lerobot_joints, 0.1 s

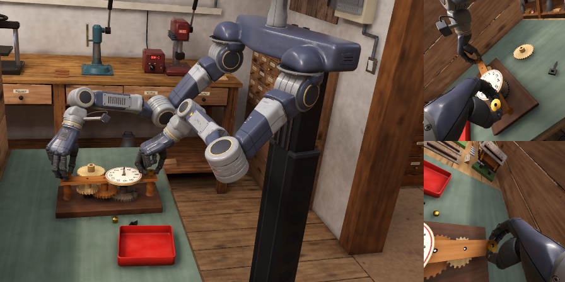R joints 7 51 -18 52 38 -73 -41, 656 -108 121, 0 -1 -100, 68 73 -1, 21, tips 15 28 124, 24 64 125, 7 64 125, -9 41 57, -21 40 52. L joints 14 61 -97 106 24 -83 78, 403 -54 122, 0 -1 -100, -96 29 0, 20, tips 16 -29 124, 24 -64 125, 7 -66 125, -10 -41 57, -22 -41 51. Torso joints 694. Base. Camera 870 1187 777, -44 -81 -38, -89 45 9
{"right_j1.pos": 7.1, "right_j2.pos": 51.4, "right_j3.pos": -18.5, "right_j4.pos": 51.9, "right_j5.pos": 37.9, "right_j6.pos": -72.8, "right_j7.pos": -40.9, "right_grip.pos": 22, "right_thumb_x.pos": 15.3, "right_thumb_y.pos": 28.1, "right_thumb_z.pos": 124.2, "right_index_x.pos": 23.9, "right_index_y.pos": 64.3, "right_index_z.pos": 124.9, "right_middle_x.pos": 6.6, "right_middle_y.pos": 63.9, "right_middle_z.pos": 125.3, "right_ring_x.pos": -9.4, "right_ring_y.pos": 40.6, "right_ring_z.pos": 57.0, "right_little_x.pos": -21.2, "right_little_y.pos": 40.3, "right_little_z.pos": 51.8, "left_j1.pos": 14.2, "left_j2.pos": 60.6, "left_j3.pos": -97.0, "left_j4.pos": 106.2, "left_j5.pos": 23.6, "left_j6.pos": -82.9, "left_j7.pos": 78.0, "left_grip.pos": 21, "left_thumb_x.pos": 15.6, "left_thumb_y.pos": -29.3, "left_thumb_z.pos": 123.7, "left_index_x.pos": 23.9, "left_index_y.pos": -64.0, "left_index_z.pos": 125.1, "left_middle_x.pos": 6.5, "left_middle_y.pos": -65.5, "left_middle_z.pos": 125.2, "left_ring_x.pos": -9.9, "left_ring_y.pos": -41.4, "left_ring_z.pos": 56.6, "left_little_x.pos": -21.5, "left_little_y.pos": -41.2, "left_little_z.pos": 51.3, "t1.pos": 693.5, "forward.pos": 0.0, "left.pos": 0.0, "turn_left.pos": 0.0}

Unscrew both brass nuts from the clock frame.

{"right_j1.pos": 6.2, "right_j2.pos": 61.4, "right_j3.pos": -18.0, "right_j4.pos": 33.5, "right_j5.pos": 49.8, "right_j6.pos": -79.4, "right_j7.pos": -69.4, "right_grip.pos": 5, "right_thumb_x.pos": 14.3, "right_thumb_y.pos": 40.3, "right_thumb_z.pos": 121.1, "right_index_x.pos": 22.8, "right_index_y.pos": 58.1, "right_index_z.pos": 123.0, "right_middle_x.pos": 6.3, "right_middle_y.pos": 56.4, "right_middle_z.pos": 122.9, "right_ring_x.pos": -9.9, "right_ring_y.pos": 41.1, "right_ring_z.pos": 56.6, "right_little_x.pos": -20.9, "right_little_y.pos": 40.3, "right_little_z.pos": 52.0, "left_j1.pos": 2.9, "left_j2.pos": 56.8, "left_j3.pos": -89.9, "left_j4.pos": 100.2, "left_j5.pos": 19.9, "left_j6.pos": -101.9, "left_j7.pos": 96.6, "left_grip.pos": 6, "left_thumb_x.pos": 16.8, "left_thumb_y.pos": -39.7, "left_thumb_z.pos": 120.7, "left_index_x.pos": 22.8, "left_index_y.pos": -58.7, "left_index_z.pos": 123.9, "left_middle_x.pos": 6.2, "left_middle_y.pos": -58.4, "left_middle_z.pos": 122.4, "left_ring_x.pos": -9.9, "left_ring_y.pos": -42.4, "left_ring_z.pos": 56.2, "left_little_x.pos": -21.1, "left_little_y.pos": -41.1, "left_little_z.pos": 51.3, "t1.pos": 693.7, "forward.pos": 0.0, "left.pos": 0.1, "turn_left.pos": 0.0}
